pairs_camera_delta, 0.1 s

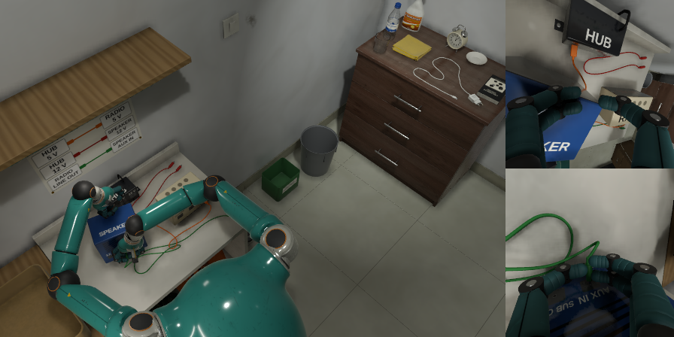R -481 342 1644, -34 62 70, -86 11 -51, 2, tips 0 -12 130, 12 7 131, -12 9 131. L -514 133 1637, 17 25 95, 53 -84 12, 21, tips 0 20 129, 12 -19 131, -12 -17 130. Base. Camera 1553, 0 -61 -80

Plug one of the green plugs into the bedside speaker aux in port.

R: position x=-3 y=-5 z=+4 rotation rx=+0.1 ry=+0.1 rz=+0.1 grip=-2 thumb thumb_x=+0 thumb_y=+15 thumb_z=-11 index index_x=+0 index_y=-12 index_z=-8 middle middle_x=+0 middle_y=-13 middle_z=-8 | L: position x=+1 y=+5 z=+8 rotation rx=+0.5 ry=+0.3 rz=-0.5 grip=+3 thumb thumb_x=+0 thumb_y=+0 thumb_z=+0 index index_x=+0 index_y=+0 index_z=+0 middle middle_x=+0 middle_y=-7 middle_z=+4 | base forward=+0 left=+0 turn_left=+0.0
